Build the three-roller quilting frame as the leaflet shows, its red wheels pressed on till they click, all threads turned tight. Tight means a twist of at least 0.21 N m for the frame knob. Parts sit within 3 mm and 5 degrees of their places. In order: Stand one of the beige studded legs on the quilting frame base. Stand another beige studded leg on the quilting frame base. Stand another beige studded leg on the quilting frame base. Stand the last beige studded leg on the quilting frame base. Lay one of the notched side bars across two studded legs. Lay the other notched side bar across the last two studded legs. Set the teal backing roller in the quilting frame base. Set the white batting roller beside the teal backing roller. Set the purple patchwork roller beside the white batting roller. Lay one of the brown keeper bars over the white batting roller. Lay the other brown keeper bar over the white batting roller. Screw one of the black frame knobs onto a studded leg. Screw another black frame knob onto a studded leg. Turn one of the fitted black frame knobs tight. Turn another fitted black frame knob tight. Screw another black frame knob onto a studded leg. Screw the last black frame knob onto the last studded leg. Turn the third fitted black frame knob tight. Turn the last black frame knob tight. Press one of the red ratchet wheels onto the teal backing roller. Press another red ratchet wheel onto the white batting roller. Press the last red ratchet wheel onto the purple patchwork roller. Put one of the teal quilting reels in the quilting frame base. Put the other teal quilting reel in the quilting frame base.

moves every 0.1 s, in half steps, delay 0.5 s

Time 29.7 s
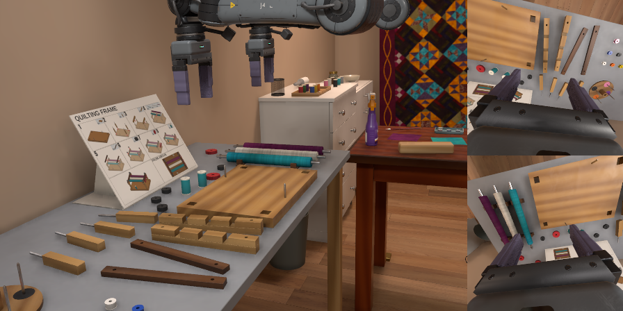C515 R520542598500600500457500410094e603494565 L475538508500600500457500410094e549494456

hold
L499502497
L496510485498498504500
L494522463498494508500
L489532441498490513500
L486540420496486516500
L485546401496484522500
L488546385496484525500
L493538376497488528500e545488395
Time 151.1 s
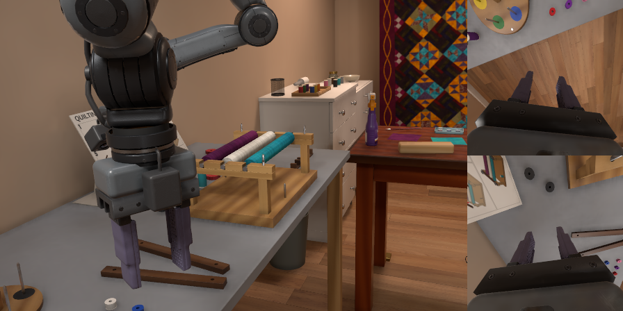C515 R427575525500600501590500456046e513499545 L474564361500600500583500557048e496429328

R518524446500464500500
R517524448500462500500
R518524446500462500500
R518524446500464500500
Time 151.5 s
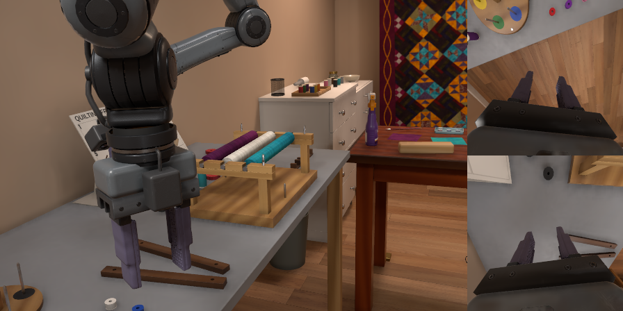C515 R431581513500600501599500483046e507499552 L473565361500600500583500557048e496429328

R518524446498464499500
R518526446498464499500
R518524446500464500500
R516524445500462500500
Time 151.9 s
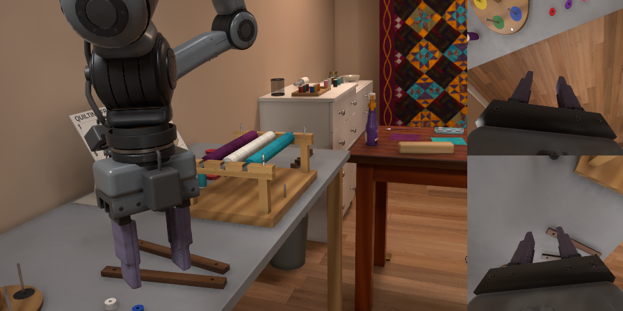C515 R435586501500600500599500512046e499501556 L474565361500600500583500556048e496429328

R516524445498464499500e470506467
R518524446498464499500e471506463
R519524445500464500500
R515524447500464500500
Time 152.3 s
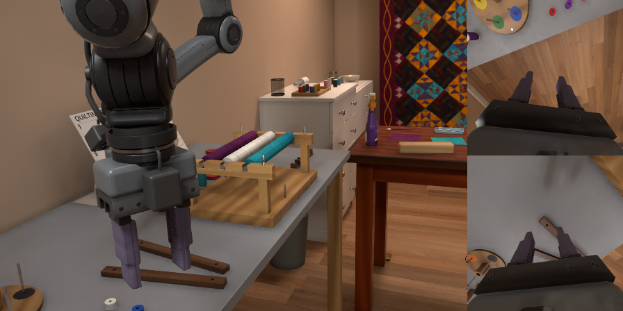C515 R438592489500600500592500539046e489503555 L474564361500600500583500556048e496429328

R518524446500462500500
R520524447500462500500
R518524446498464499500
R518524446498464499500
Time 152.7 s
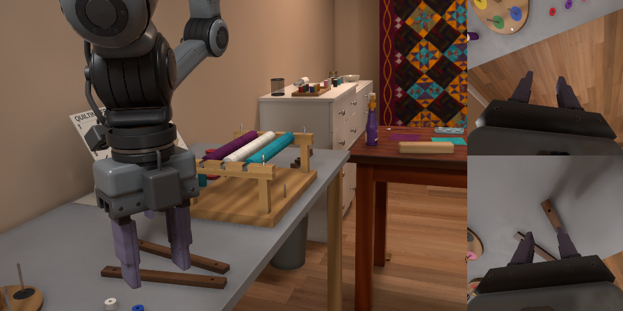C515 R442598477500600500577500564046e480504548 L474564361500600500583500556048e496429328

R517522448500466500500
R512518459500472500500
R509512473500480500500
R506506487
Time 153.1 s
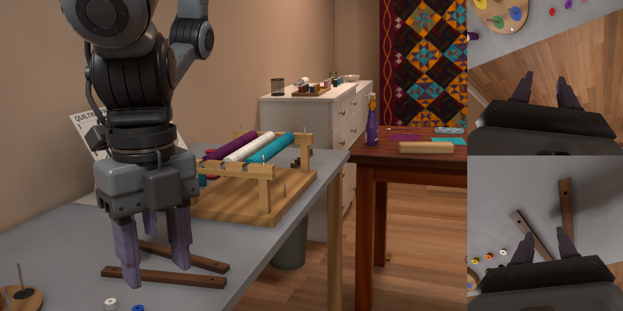C515 R446603465500600500555500583046e472504538 L474564361500600500583500556048e496429328

hold
hold
hold
hold
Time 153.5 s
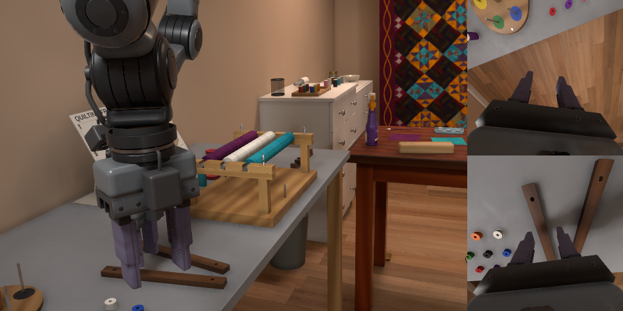C515 R449608453500600500533500595046e467503526 L474564361500600500583500556048e496429328

R502518501500498500500
R504534500
R503534499
R501526498
R500514500
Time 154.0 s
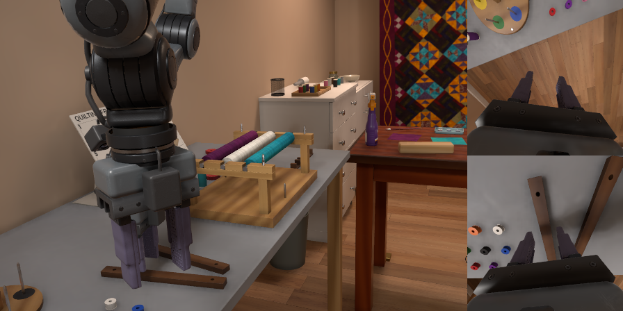C515 R449609452500600500529500596046e466502523 L474564361500600500583500556048e496429328

hold
R500500500
hold
R500500500500500500460
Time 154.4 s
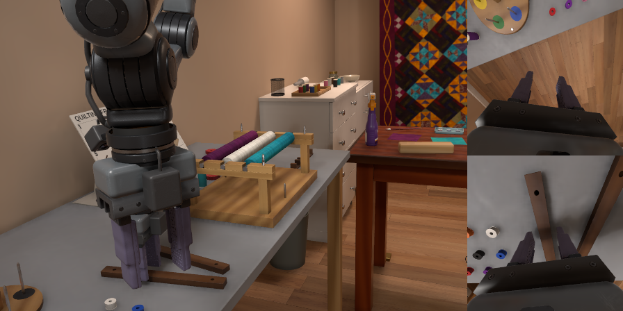C515 R450615452500600500528500596046e465502519 L474564361500600500583500557048e496429328

R500500500500500500460
R500500500500500500460
hold
hold
R500500500500500500462
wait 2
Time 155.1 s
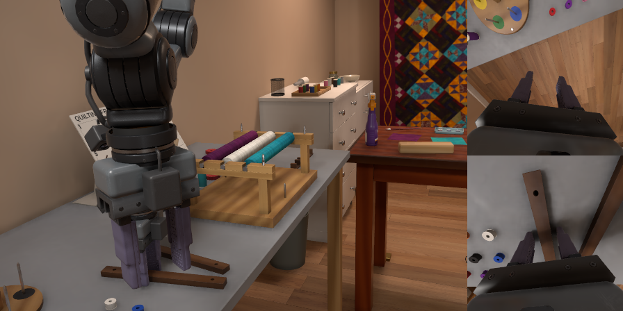C515 R450617452500600500528500596046e465501516 L474564361500600500583500557048e496429328

hold
hold
hold
hold
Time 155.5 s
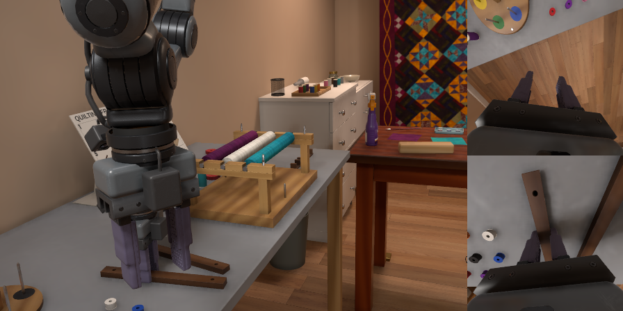C515 R450617452500600500528500596023e465501516 L474564361500600500583500557048e496429328

R503478504
R505454512
R515444541500502500500
R524442563500504500500
R531446580501506498500e536506612
R533450586501506498500e540498609
R535452587500506500500e535488605
R535452587500506500500
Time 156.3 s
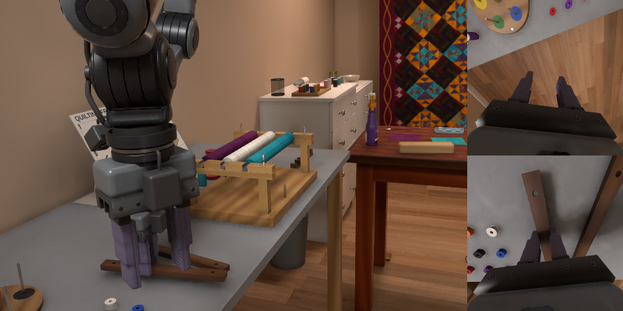C515 R450612453499600500528500596023e466502523 L474564361500600500583500556048e496429328

R535452587500506500500
R534454588502504501500
R532454588502506501500
R533452586500506500500
